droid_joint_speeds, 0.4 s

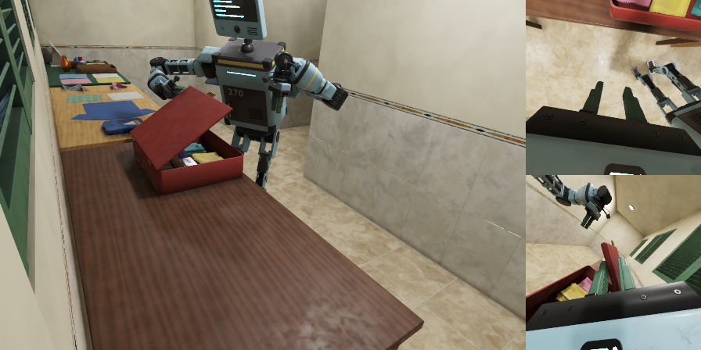R joints 79 84 -79 129 29 36 -11, 392 -193 305, 31 93 20, 48 -34 81, 18. L joints 96 60 -48 119 97 -115 18, 407 306 295, 5 -5 -100, -65 -76 1, 36. Torso joints 457. Base. Camera 1702 766 654, -83 -32 -45, -39 92 6

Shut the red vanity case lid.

[-0.01, -0.09, -0.42, 0.04, -0.07, -0.02, -0.83, 0.83, 0.00, 0.00, 0.00, 0.00, 0.00, 0.00, 0.00, 0.67, 0.001, 0.000, 0.000, 0.000]
